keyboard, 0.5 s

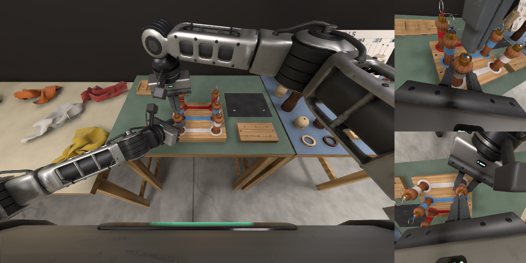R -72 325 326, 4 100 1, -99 4 -15, 1. L -72 403 327, 44 47 76, 87 0 -50, 27. Base. Head 0 55. Camera 492, 0 82 57, 100 0 0

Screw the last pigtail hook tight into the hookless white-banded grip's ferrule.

R> a1 f2 e61 x1 L> x27
